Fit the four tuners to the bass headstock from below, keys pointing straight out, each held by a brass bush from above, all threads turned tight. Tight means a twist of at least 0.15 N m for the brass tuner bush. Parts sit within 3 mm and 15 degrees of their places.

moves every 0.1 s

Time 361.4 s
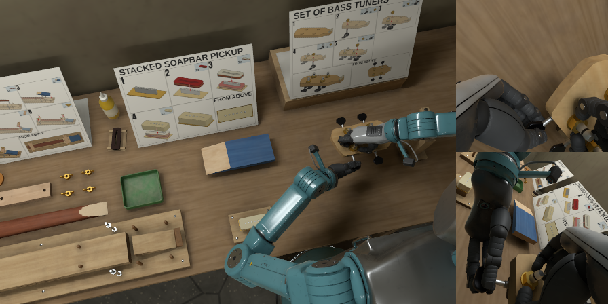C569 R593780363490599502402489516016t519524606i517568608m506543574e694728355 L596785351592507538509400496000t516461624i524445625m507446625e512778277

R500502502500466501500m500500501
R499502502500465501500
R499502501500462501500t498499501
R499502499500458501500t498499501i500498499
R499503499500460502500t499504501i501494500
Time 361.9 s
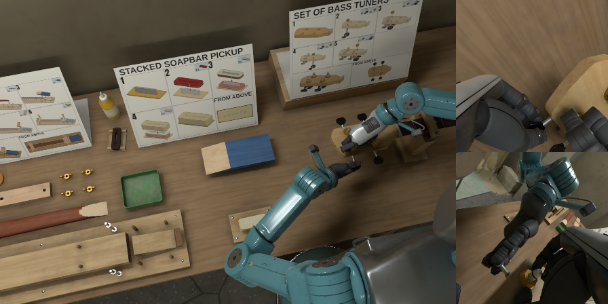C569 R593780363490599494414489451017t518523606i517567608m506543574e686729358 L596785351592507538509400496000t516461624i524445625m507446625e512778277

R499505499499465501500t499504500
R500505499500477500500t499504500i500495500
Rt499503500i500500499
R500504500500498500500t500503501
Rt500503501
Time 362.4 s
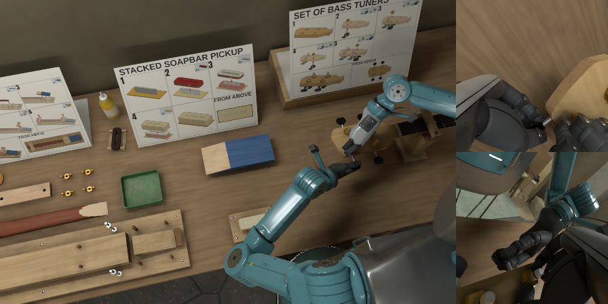C569 R593780363491599491430487430009t518529605i518564608m507543574e676732358 L596785351592507538509400496000t516461624i524445625m507446625e512778277

Rt500504501
Rt500504501
hold
Rt500500501i500498499
Rt501508496i502490495m500500498
Rt502516492i504482491m500500497
Rt502521489i504480488m500500497 Li499508497m499507497
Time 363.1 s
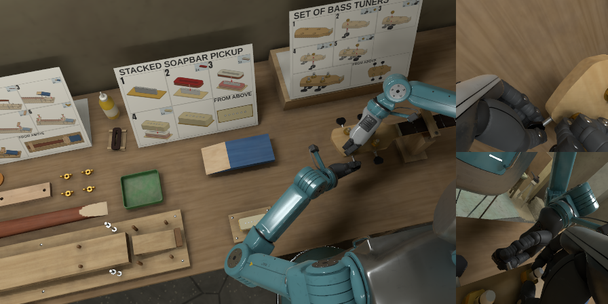C569 R593780363491599491430487429006t518532605i518563607m507543572e676732358 L596785351592507538509400496000t516461624i524445625m507446625e512778277

Rm500500497
Rt503522488i505480488m500500497
R500504499m500500497
Rm500500497
hold
Rm500500497
hold
Ri505479487m500500497
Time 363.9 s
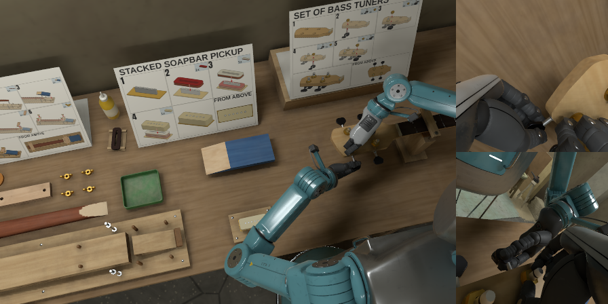C569 R593780363491599491430487429006t518533606i518563607m507543566e676732358 L596785351592507538509400496000t516461624i525446625m507446625e512778277

hold
hold
Rm500501498
R500504499500505499500
R500504499500510499500
R500504500501513500500
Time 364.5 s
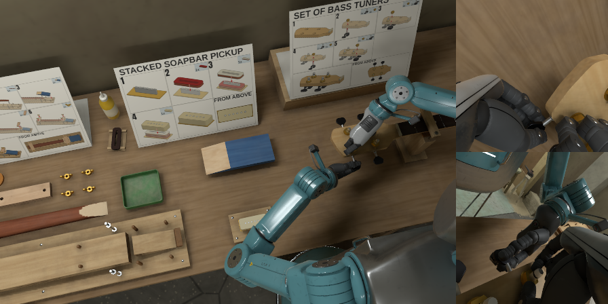C569 R593780363491599492424487436006t516533606i518563608m507544563e678732358 L596785351592507538509400496000t516461624i525446625m507446625e512778277

R500504500500515500500
R500504500500515499500
R500504501500515499500
R500504501500516500500
R500504502500516500500
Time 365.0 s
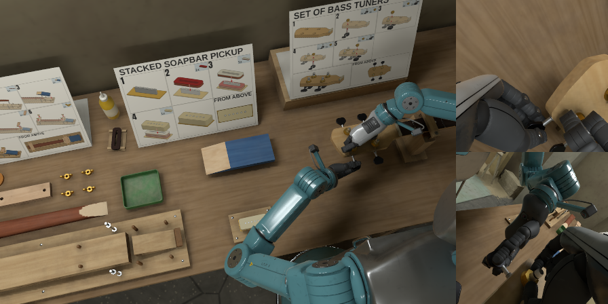C569 R593780363488599494410487457005t515534605i518562607m507544562e685732357 L596785351592507538509400496000t516461624i525445625m507446625e512778277

R501504500500515499500e512493499
R501503500501515499500
R501503500501515500500
R501503498500514500500
R501503497500513500500
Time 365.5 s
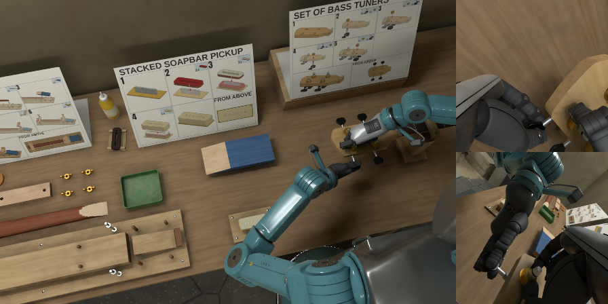C569 R593780364488599497403488482003t515535604i518561607m507544562e691729357 L596785351592507538509400496000t516461624i525445625m507446625e512778277

R501503497500512500500t506516492i504483490
R501502496500508500500t502507497i501493496
R501501496t500499500i500501500
Rt500498500i500502500 Lt501487496i497508497
R500500496t500497500i500503500
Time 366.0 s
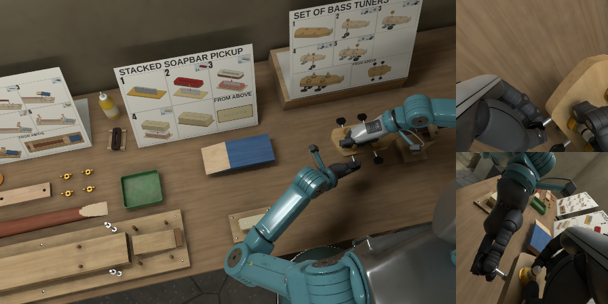C569 R593780364488599498401487491004t514534604i518563607m507544562e693727356 L596785351592507538509400496000t516461624i524446625m507446625e512778277

Rt501496501i500503500
Rt500495502i499504500
Rt501494502
Rt502496501i500501500 Lt501489496i499507497m499506497
R502496498t503491501i500503500m500499504 Lt500495499i499503499m500502499
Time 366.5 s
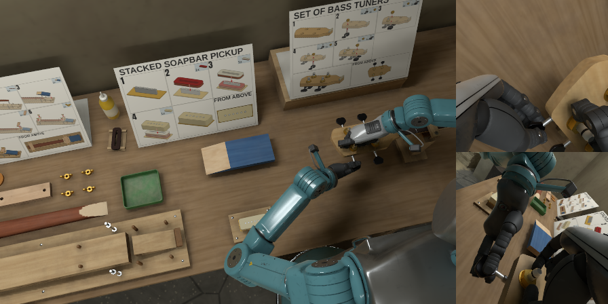C569 R593780364488599498401488491010t513531605i517567607m507544563e692727356 L595785351592507538509400496000t515461624i524445625m506446625e512778277

R502491498t505490502m500498507 Lt500501500i500499500m500499500
R504479499501501500500t505490501m500498508 Lt500501500
R507470500500502499500t502498500m500500506e506479500 Lt500502500i500498500m500498500
R514461503500503498500t500502500m500501505 L497500499t500502500i500498500m500498500
R521456505500505497500 L492500498t500504500i500496500m500495500
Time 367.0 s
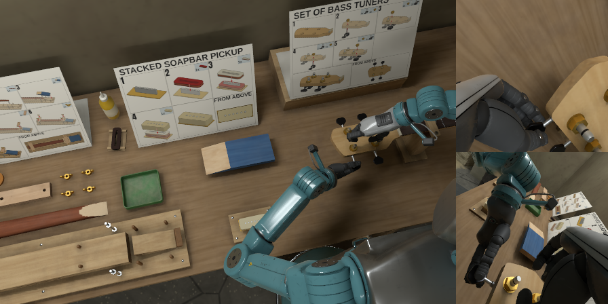C569 R598765365490599499401490494018t518523606i517569607m507543572e696719356 L595785351592507538509400496006t515464625i524442626m507443625e512778276

R525455505500506497500 L485500497t500507500i500493500m500492500
R525458505500505497500 L478500495
R519467504500504497500 L467495490
R512478502500503498500m500500501 L459489484499501500500t500501500i500500499m499500500
R506489501 L454482486499502501500t500502500i500499500m500498500
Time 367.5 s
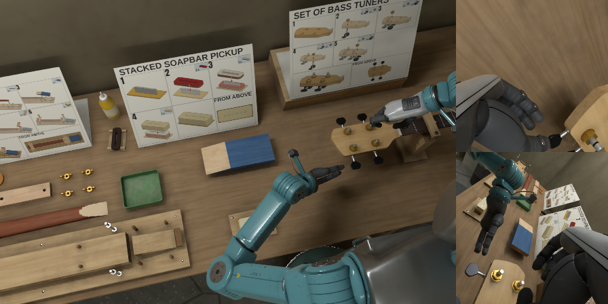C569 R608748366494600500400494502017t517524606i517569607m507543574e704710352 L578781345592507538509400497018t515470625i524437625m506436625e501771268

L452477492499502501500
L451474497498502500500
L451474498497502500500i500499500
L451473498498503500500
L451473498498503501500
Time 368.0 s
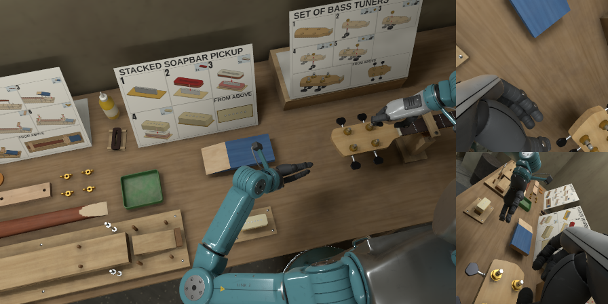C569 R608748367494600500400494502017t517524606i517569607m507543574e704710352 L552768343594510534511401500022t515471625i524435625m507434625e486752260

L454477498497503501500
L458482498497504501500
L472489499498503500500
L488496500
hold
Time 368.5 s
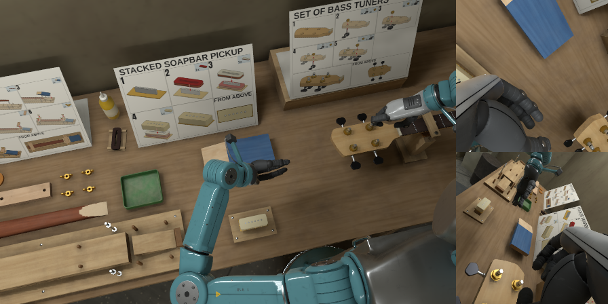C569 R608748367494600500400494502017t517524606i517569607m507543574e704710352 L538761342595512529512401503022t515471625i524435625m507434625e482742258

hold
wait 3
L501501500
hold
L500501500
hold
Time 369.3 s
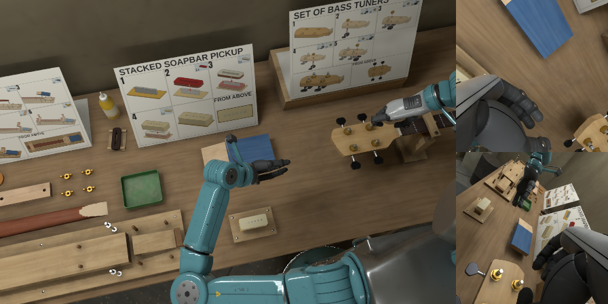C569 R608748367494600500400494502017t517524606i517569607m507543574e704710352 L538762342595512529512401503022t515471625i524435625m507434625e482743258

hold
hold
hold
hold
hold
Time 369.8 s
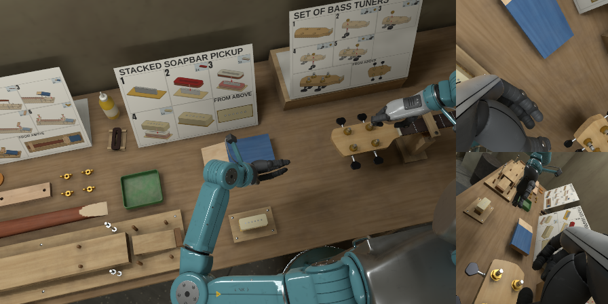C569 R608748367494600500400494502017t517524606i517569607m507543574e704710352 L538762342595512529512401503022t515471625i524435625m507434625e482743258

done
